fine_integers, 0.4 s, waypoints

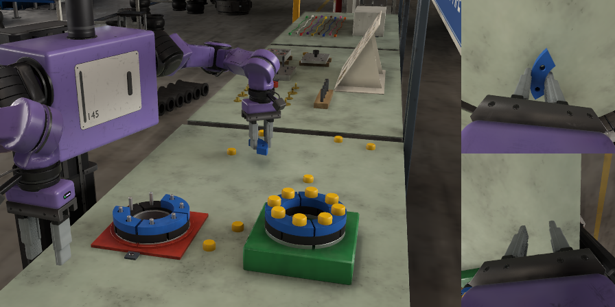R 392 -415 114, 0 0 -100, -96 -26 0, 44. L 329 345 55, 0 0 -100, -61 -79 0, 29. Base. Camera 1086 -916 595, -52 77 -36, 83 56 0
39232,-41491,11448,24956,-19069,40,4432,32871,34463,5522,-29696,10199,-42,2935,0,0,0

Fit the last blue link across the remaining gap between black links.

39257,-41518,11424,24959,-19070,34,4432,32783,23042,10108,-31302,2399,-5,2005,-5,-1,4
